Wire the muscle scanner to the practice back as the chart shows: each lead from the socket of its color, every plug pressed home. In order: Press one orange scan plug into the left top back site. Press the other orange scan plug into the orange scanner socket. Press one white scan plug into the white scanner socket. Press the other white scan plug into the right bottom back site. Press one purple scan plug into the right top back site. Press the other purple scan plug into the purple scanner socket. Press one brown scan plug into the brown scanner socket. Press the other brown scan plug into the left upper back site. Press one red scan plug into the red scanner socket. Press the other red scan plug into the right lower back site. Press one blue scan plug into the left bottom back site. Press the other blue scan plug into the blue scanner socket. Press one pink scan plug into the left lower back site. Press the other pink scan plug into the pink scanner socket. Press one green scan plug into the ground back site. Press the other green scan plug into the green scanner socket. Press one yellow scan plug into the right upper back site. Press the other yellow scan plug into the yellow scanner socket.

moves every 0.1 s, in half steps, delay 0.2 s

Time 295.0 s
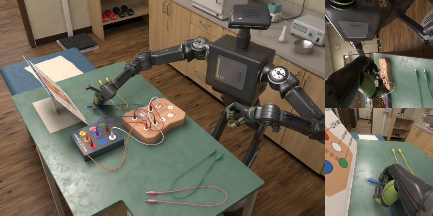C539 R405774594455589495490500599010t517529606i518565608m506543574r490540566l478539560e474723631 L569728510427568503495500400012t518472606i518434607m507456574r490459566l479461560e668721491

R503512503
R504512502
R502514501i499500500
hold
Rt499500501
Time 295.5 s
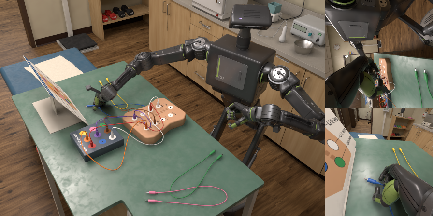C539 R405776595454589495490500599009t518529606i518564607m506543574r490540566l478539560e474724632 L570728510427568503495500400012t518472606i518434607m507456574r490459566l479461560e668721491

Ri499501501
Ri499501502m501500500
hold
hold
R501508503501500483500t498499501i499501502m500501500
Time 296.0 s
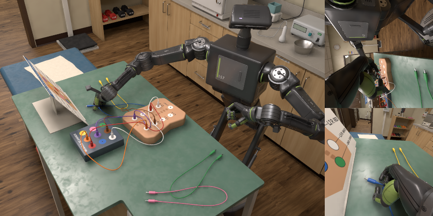C539 R405776595454589495490500599009t518530606i518564607m506543574r490540566l478539560e474724632 L570728510427568503495500400012t518472606i518434607m507456574r490459566l479461560e668722491

R501504503503500473500
R502504501502500481500t498500501i499502502
Ri499502502m499500500
hold
Rt498499501
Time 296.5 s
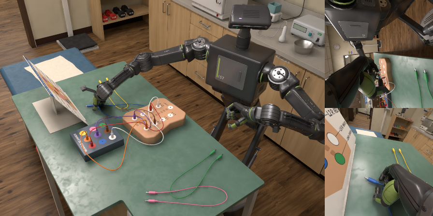C539 R405776595466594496490500599009t518530606i518564608m507544574r490540566l478539560e474723628 L569728510427568503495500400012t518472606i518434607m507456574r490459566l479461560e668721491

Rt499504501i500496501
Rt500505500i501495500
Ri501495500
Ri501494500
Ri500495500
Rt500501500i500495500
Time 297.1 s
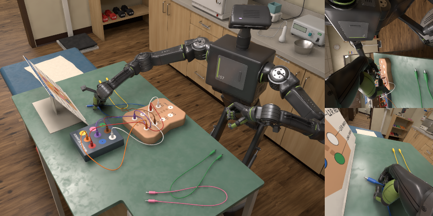C539 R405776595466594496490500599003t518534606i518560608m506544574r490540566l478539560e474723628 L570728510427568503495500400012t518472606i518434607m507456574r490459566l479461560e668721491

Rt500502500i500495500
Rt500503500
Rt500503500i501496500
Rt500499500i500500501
Rt500504498i501496498m500500499r500500499l501500499
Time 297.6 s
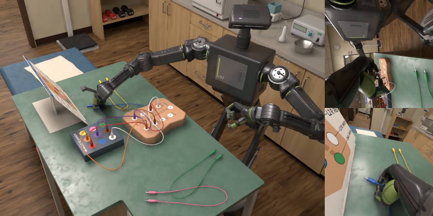C539 R405776595466594496490500599000t518536606i519553608m506544574r490540566l478539560e474723628 L569728510427568503495500400012t518472606i518434607m507456574r490459566l479461560e668721491

Rt501509495i502491494m500500497r500500497l501500497
R502502501t501513493i502488492
R502494501m500500497r500500497l501500497
R502482501i502490494m500500497r500500497l500500498
R502470501t500509496i501492496m500500497l500500498
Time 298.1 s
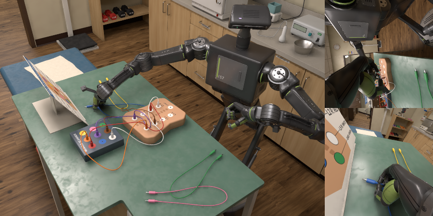C539 R405776595466594496490500599000t519538605i519551606m506544571r490540563l479539557e474723628 L569728510427568503495500400012t518472606i518434607m507456574r490459566l479461560e668721491

R503466503t500506498i501494498m500500497r500500497l500500498
R501462503t499504498i500496498m500500497l500501498
R502460501t499502499i499496498m500500497r500501498l500501498e496480500
R503474499t499504499m500501498e496484498
R502490501t500504499r499502500
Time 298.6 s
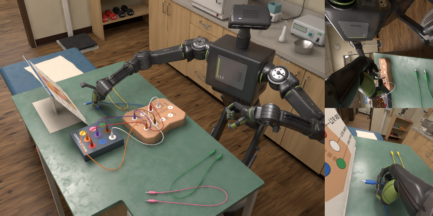C539 R405769595466594496490500599000t519539606i521551608m506544567r491540559l479540554e473721629 L569728510427568503495500400012t518472606i518434607m507456574r490459566l479461560e668721491

Rt500504498m500500501
Rt500505498i501495497m501500500r499501499
R502494501t500505497i501494496m500500499l500501499
R504472500501494498500t500506497r500501498
R507450499502486496500t500504498i501495497
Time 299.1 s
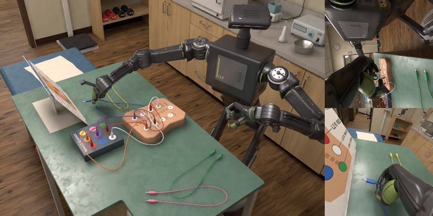C539 R405766595466594496490500599000t518539606i519551608m506544565r490542559l479541553e473718630 L569728510427568503495500400012t518472606i518434607m507456574r490459566l479461560e668721491

R511436501501470494500t500503498m500500501r501500500
R516434499502454490500r500500501l501499501
R518436499503448488500m500500502r500499502
R517444497505448489500t500504498
R522452495507448490500t500505498m500499500r500500499
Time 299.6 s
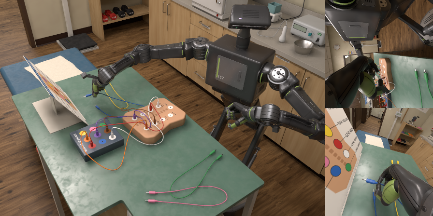C539 R407754594472596491468500595000t518539606i519551608m506545565r490542558l478541552e472714637 L569728510427568503495500400012t518472606i518434607m507456574r490459566l479461560e668721491

R530458492507448490500t500506497i501494496m500500499l500501499
R535466492507448490500m500501498r500501498e508482541
R537474491508448493500t500503498i501496497m500501499e507480538
R540480490510448493500r500500501l500500501
R540482490510448493500m500499502
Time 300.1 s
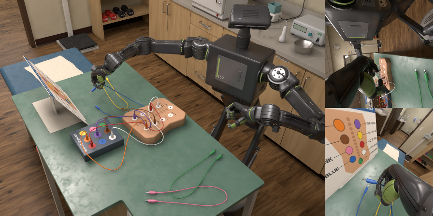C539 R414742592488598487426500568000t518539606i519551608m506545565r490542558l478541552e473708649 L569728510427568503495500400012t518472606i518434607m507456574r490459566l479461560e668721491

R538482489509446495500i501496498
R538488489511446496500t500504498i501495497
R538490489512448497500t500505498m500500499
R538490489512448499500t500506497i501494496r500500499l500500499
R535490490512448499500m500501498r500501498
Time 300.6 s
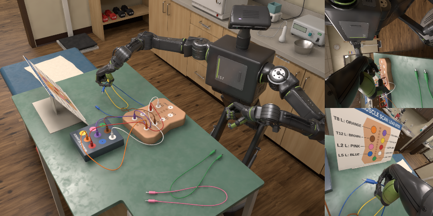C539 R425738589498600494403500523000t519539606i520551608m506544566r490542559l478541553e476706658 L569728510427568503495500400012t518472606i518434607m507456574r490459566l479461560e668722491

R535492490511448501500t500504499i501496498
R536492488510448502500m500500501r499500500l501500500
R535494490512448503500r500499501l501500501
R535494490511448505500t499504498i500495497
R537494491509448504500t499505497
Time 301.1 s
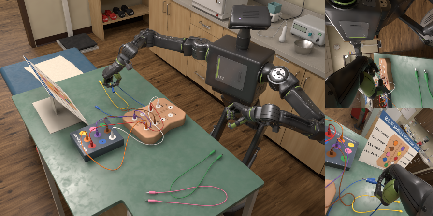C539 R435736586498600506404500473000t519539606i520551608m506545564r490543557l478541552e478705663 L569728510427568503495500400012t518472606i518434607m507456574r490459566l479461560e668722491

R537494491508448506500i501494496m500500499r500500499l500500499
R535496490507448508500t500503498i501495497
R535496490507448508500m500500501r499500500l500499500
R536496488507448508500r500500501e507492514
R535496490507448510500l501500502e510492518
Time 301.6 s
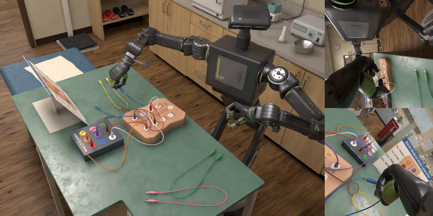C539 R444735583487598512429500430000t518539606i519551608m507544565r490542557l478541552e480704668 L569728510427568503495500400012t518472606i518434607m507456574r490459566l479461560e668722491

R535496490504446511500r500500501e510494518
R535498490504448511500
R535496490501448512500r500500501
R535496490501448512500m500500501
R537498491501448512500
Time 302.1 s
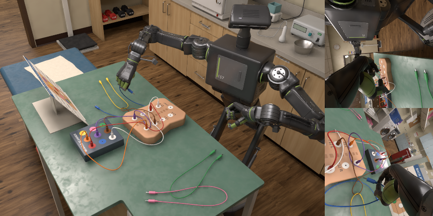C539 R453735580472596508472500404000t518539606i519551608m507544566r490542559l479541554e483703673 L569728510427568503495500400012t518472606i518434607m507456574r490459566l479461560e668721491

R537498491499448513500l500499501
R535496492497448512500m500500501r500499501
R536498492497446512500m500500502
R537498491495446511500
R537498491493448510500r500500501l500500501
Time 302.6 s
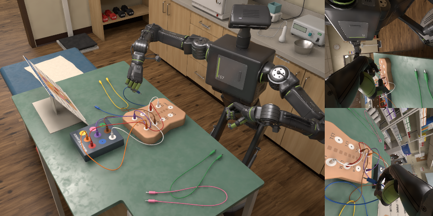C539 R462734576461592491521500402000t518539606i519551608m507544567r490542560l479540555e485702676 L569728510427568503495500400012t518472606i518434607m507456574r490459566l479461560e668721491

R537498491493448510500
R537498491493448510500m500500501
R537498491492448507500r500500501
R537498491490446507500
R537498491490446508500
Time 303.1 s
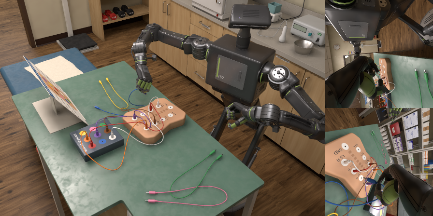C539 R472734572462586467566500425000t519539606i519551608m507544569r490541561l478540556e486702677 L569728510427568503495500400012t518472606i518434607m507456574r490459566l479461560e668721491

R540500490489448506500
R539500491489448504500
R540498490488446503500
R540498490488446503500e481506469
R542500490488448503500t499504498e481506465
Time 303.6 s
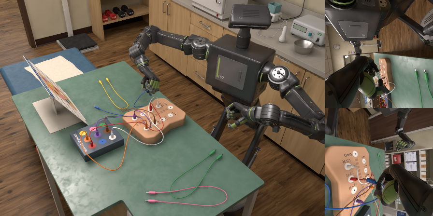C539 R483734568480580444594499466000t519539606i519551608m507544569r490541562l478540556e483704673 L569728510427568503495500400012t518472606i518434607m507456574r490459566l479461560e668721491

R543500489487448500500t499505498e480508462
R544502489487448499500i501494496m500500499r500500499l501500499e480516453
R545500488487448499500t500506497e479518449
R548502487488448497500t500507497i502493495m500500498r500500498e479516440
R550504487489448495500i502492495r500501498l500501499
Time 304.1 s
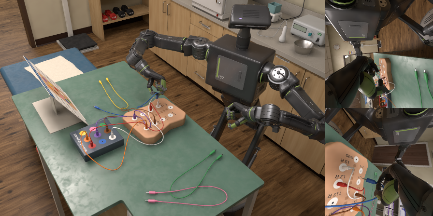C539 R495734565512572432599500517000t518539606i519551608m507544569r490541562l478540556e478707662 L569728510427568503495500400012t518472606i518434607m507456574r490459566l479461560e668721491

R552508486490448493500t500506497i501493495m500500497r500500497l500501498
R553512485490448493500i498492495m500500497r500501497
R545526488492452494500t499506497i499493495m500500497l500501498
R536538492494458495500m500501498r499501498l500501498
R521544497495474496500m500501498
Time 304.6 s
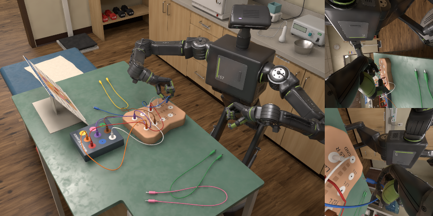C539 R510736561549564440578499562000t519539606i520552609m507544566r490542558l479541553e473713645 L569728510427568503495500400012t518472606i518434607m507456574r490459566l479461560e668721491

R509540500499488497500
R504524502500494500500r500501499
hold
hold
hold
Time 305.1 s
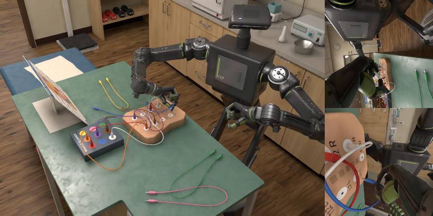C539 R516746560563560451562499579000t519539606i522552609m507545563r490543556l478542551e473719635 L569728510427568503495500400012t518472606i518434607m507456574r490459566l479461560e668721491

hold
hold
hold
R497508503
R492516503
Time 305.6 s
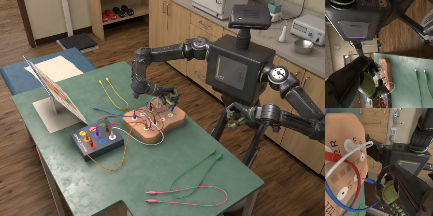C539 R516747560563560451562499579000t519539606i522552609m507545563r490543556l478542551e473719635 L569728510427568503495500400012t518472606i518434607m507456574r490459566l479461560e668721491

R497514503e500500500
R504510502e500498500
R506506501
R506506501
R504506502
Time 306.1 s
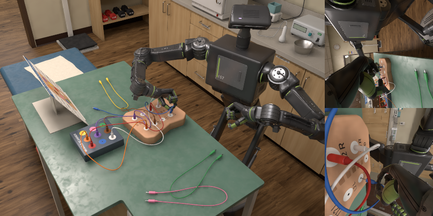C539 R515750560563560451562499579000t519539606i522552609m507545563r490543556l478542551e473719635 L569728510427568503495500400012t518472606i518434607m507456574r490459566l479461560e668721491

R501504503
R494502504
R489500506
R486500507t499507496i499491494
R486502507t500509495i500490493
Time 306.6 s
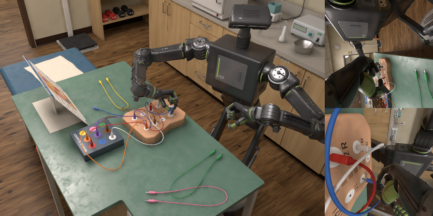C539 R515751560563560451562499579000t519539606i522552609m507545563r490543556l478542551e473720635 L569728510427568503495500400012t518472606i518434607m507456574r490459566l479461560e668721491

R486502507t500510494i500489493
R489500506t501511493i501488492
R494500504507502510500t502512493i503488492
R498502504511502518500t502513493
R501502503509500513500i503488492
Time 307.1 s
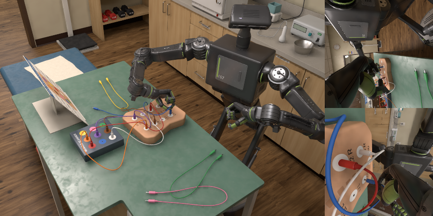C539 R512751561563560451562499579000t518539606i519551608m507545563r490543556l478542551e473720636 L569728510427568503495500400012t518472606i518434607m507456574r490459566l479461560e668721491

Rt501513492
Ri503488492
hold
hold
R502504501t501515490i503486490
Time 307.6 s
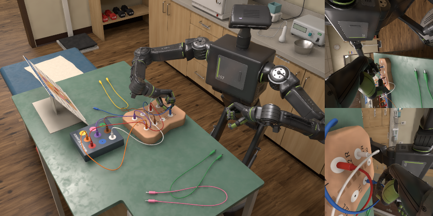C539 R511752561557568454562500578000t519540606i519550607m507545563r490543556l478542551e473718635 L569728510427568503495500400012t518472606i518434607m507456574r490459566l479461560e668721491

R502508501t502519487i504483487
R502512501
R501514503
R499516502t502519487
R499518502
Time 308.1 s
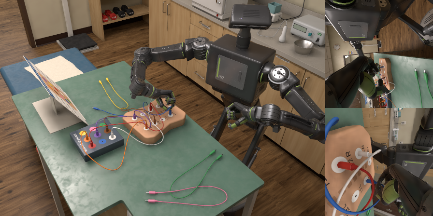C539 R512753561557568454562500578000t519540606i519550607m507545563r490543556l478542551e473719635 L570728510427568503495500400012t518472606i518434607m507456574r490459566l479461560e668721491

hold
hold
R498504504t502516489i504485489m500500501r500500501
R499498502t500506495i501496495m500500502r500498504l501499503
R499496502t499494501i499510500m500499506r500497508l501497505
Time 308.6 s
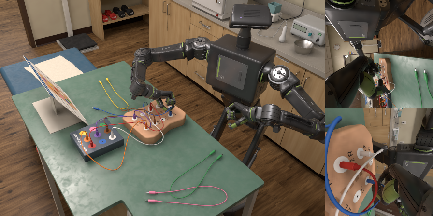C539 R512754561557568454562500578000t519540606i519550607m507545563r490543556l478542551e473719635 L570728510427568503495500400012t518472606i518434607m507456574r490459566l479461560e668721491

Rt499489501i498515501m499499510r500499505l500498504
Rt498486502i498516501r500500503
Rt498488501i499509501r500500502l500500502
Rt499495500i499502500m500500502r500499503
Rt500500499i500499500r500500502
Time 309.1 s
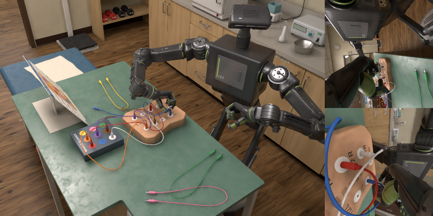C539 R511754561557568455562500578008t518531607i518564608m506544572r490541563l478539556e473719635 L569728510427568503495500400012t518472606i518434607m507456574r490459566l479461560e668721491

Rt500502499r500500502l500500502
Rt500502500
R500494504
R488478512l501500501e497482512
R475458522499502502500
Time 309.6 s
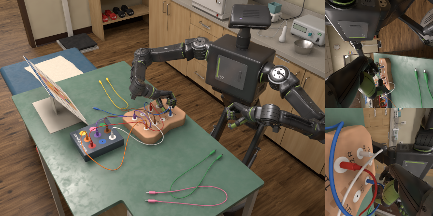C539 R511754561557568454562500578012t517528606i517566608m506543574r490540566l478539559e473719635 L569728510427568503495500400012t518472606i518434607m507456574r490459566l479461560e668721491

R468444527502518505500
R465440528507534508500
R467446524511544509500
R469456519514548508500
R469466519514550508500
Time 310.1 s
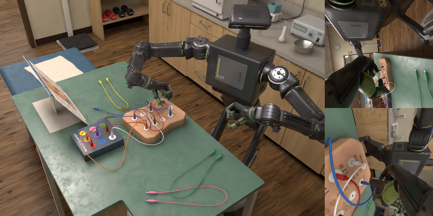C539 R504743566548571449572500569011t517528607i517566608m506543574r490540566l479539560e473713644 L569728510427568503495500400012t518472606i518434607m507456574r490459566l479461560e668721491

R469474519515550507500
R468480518515550505500
R468482518515550505500
R469484519516550503500
R469486519517550501500
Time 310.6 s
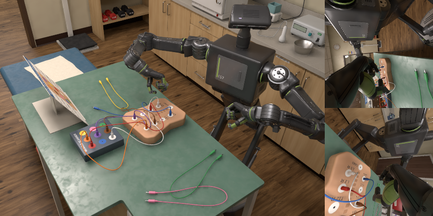C539 R494734571516581444596500528011t517528607i517566608m506543574r490540566l479539560e476707659 L569728510427568503495500400012t518472606i518434607m507456574r490459566l479461560e668721491

R470486517517550501500
R470486517516552499500
R470488517515550496500
R470488517515550496500
R470490517516550494500
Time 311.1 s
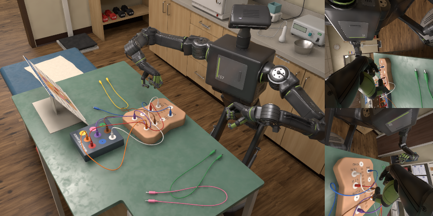C539 R484731576491589456598500479011t517528607i517566608m506543574r490540566l479539560e480704668 L569728510427568503495500400012t518472606i518434607m507456574r490459566l479461560e668721491

R470490517515550491500
R469490519513550491500
R467488520513550491500
R467488520511552490500
R467488520509552489500
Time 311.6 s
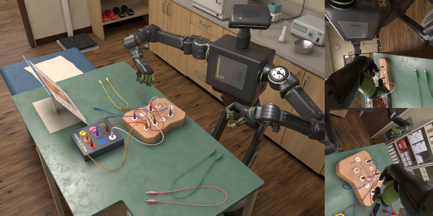C539 R474729581481595477577500436011t517528607i517566608m506543574r490540566l479539560e483702674 L569728510427568503495500400012t518472606i518434607m507456574r490459566l479461560e668721491

R467488520508550486500
R466488522508550486500
R463488523507550485500
R461488524505550485500
R458488525504546486500
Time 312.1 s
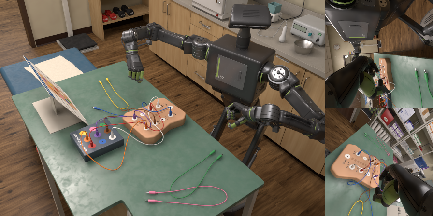C539 R464726588486599494537500407011t517528607i517566608m506543574r490540566l479539560e486701677 L569728510427568503495500400012t518472606i518434607m507456574r490459566l479461560e668721491

R461486524501540487500
R466488522500532491500
R472490518501524494500
R486494511
R498496504
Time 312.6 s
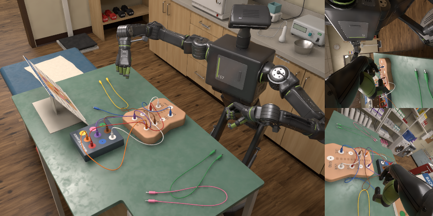C539 R453724594499600500497500400011t517528607i517566608m506543574r490540566l479539560e487701679 L569728510427568503495500400012t518472606i518434607m507456574r490459566l479461560e668721491

R503496499500500500500
hold
R504498502
R504498502
hold
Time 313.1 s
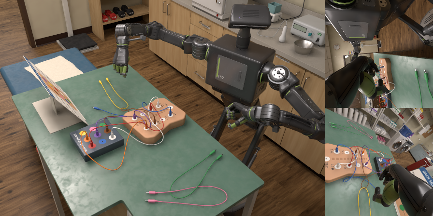C539 R451723595501600500492500400011t517528607i517566608m506543574r490540566l479539560e487701679 L569728510427568503495500400012t518472606i518434607m507456574r490459566l479461560e668721491

hold
B500497496
B498486485
B495472469
B493461456
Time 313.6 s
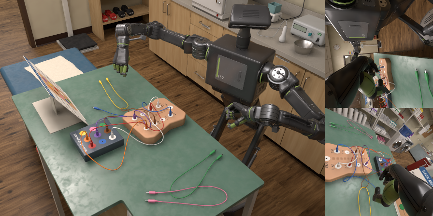C539 R451723597500600500491500400011t517528607i517566608m506543574r490540566l479539560e487701680 L568728511427568504494500400012t518472606i518434607m507456574r490459566l479461560e667721491

B492454448
B491452446
B491455449
B493463458
B496475471
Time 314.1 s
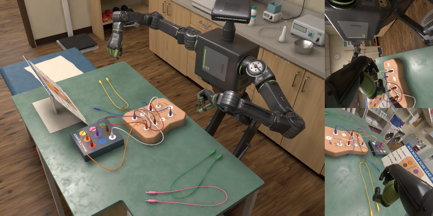C539 R437724644501600500473500404011t517528607i517566608m506543574r490540566l479539560e488701714 L536728538429568517476500403012t518472606i518434607m507456574r490459566l479461560e634721498

B498489487
B500492491
B502483480
B504469465
B504458453
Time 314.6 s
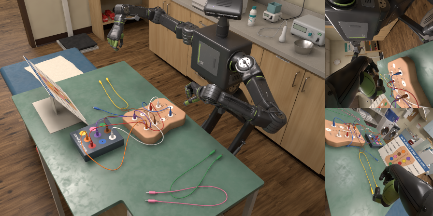C539 R436722663500600500466500406011t517528607i517566608m506543574r490540566l479539560e491701734 L526728549430568523468500405012t518472606i518434607m507456574r490459566l479461560e617721506

B504452447
B503452447
B503457453
B503466462
B502479475
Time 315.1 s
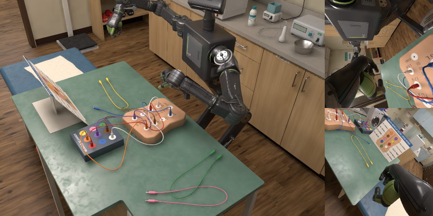C539 R427724711501600499448500414011t517528607i517566608m506543574r490540566l479539560e497701766 L495728583436568535451500413012t518472606i518434607m507456574r490459566l479461560e579721519

hold
hold
hold
hold
hold
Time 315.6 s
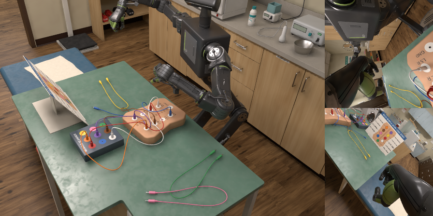C539 R429723724500600500444500417011t517528607i517566608m506543574r490540566l479539560e501701779 L489728591438568539446500416012t518472606i518434607m507456574r490459566l479461560e566721527

hold
hold
hold
hold
L477500498493498490500t500499500
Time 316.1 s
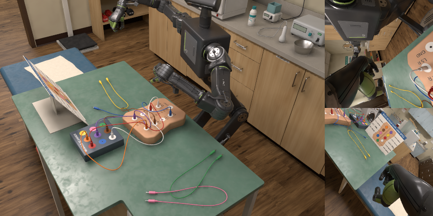C539 R429723725500600500444500417011t517528607i517566608m506543574r490540566l479539560e501701779 L488728593438568539446500416012t518472606i518434607m507456574r490459566l479461560e565721527

L447502500488496479500t500496499i500503499m500500499r500500499l500500499
L425504501484490468500t500499500i499500500m499500500r499500500
L418506502478484461500t500497499i500503499m500500499r500500499
L422506502477478459500t500501500i500500501m500500501r500500501
L429504501479472460500t500498499i500503499m500500499r500500499
